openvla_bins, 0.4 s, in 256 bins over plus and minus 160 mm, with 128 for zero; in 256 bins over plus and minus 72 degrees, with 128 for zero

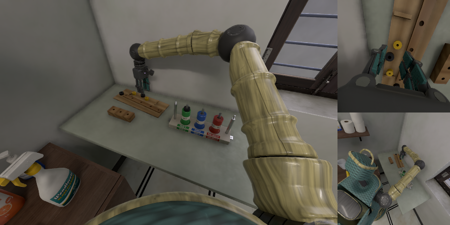R -165 -155 867, 0 73 68, -58 56 -59, 43. Base. Head -13 44. Camera 1464, 0 -72 -69

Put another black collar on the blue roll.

117 129 143 128 128 129 99 128 128 128 128 128
